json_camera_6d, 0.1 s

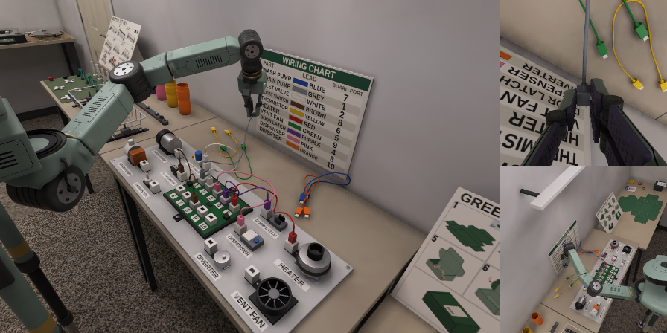R 14 -202 1038, 5 62 78, -96 -17 21, 15. Base. Camera 1450, 3 -82 -57
{"arm": {"position": [0.014, -0.202, 1.038], "rotation": [-0.263, 0.762, -0.592, -0.963, -0.173, 0.205], "gripper": 0.015}, "base": [0.000, 0.000, 0.000]}

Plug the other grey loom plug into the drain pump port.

{"arm": {"position": [0.008, -0.203, 1.043], "rotation": [-0.117, 0.741, -0.661, -0.993, -0.089, 0.076], "gripper": 0.000}, "base": [0.000, 0.000, 0.000]}
